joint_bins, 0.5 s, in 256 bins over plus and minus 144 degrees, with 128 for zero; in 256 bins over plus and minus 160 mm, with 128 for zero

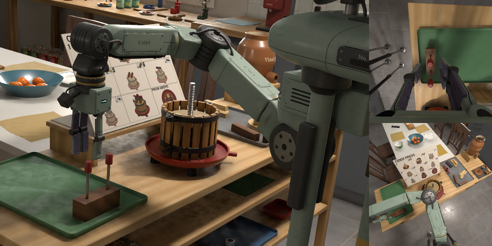R joints 6 114 -80 100 -65 95 -5, 542 358 176, 0 0 -100, 98 21 0, 41. Torso joints 586. Base. Camera -509 1033 657, 70 -64 -31, -65 -75 8

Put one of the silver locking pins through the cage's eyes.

128 126 126 130 126 126 129 0 128 128 128 128
